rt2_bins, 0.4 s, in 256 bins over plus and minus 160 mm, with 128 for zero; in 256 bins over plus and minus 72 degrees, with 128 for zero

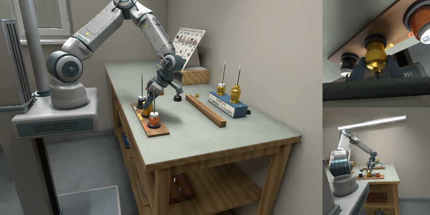R 393 -54 72, -42 26 -87, -52 -85 -1, 46. Base. Camera 215 -932 432, 25 89 -39, 97 -26 2

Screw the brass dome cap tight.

0 127 128 130 128 128 211 114 128 128 128
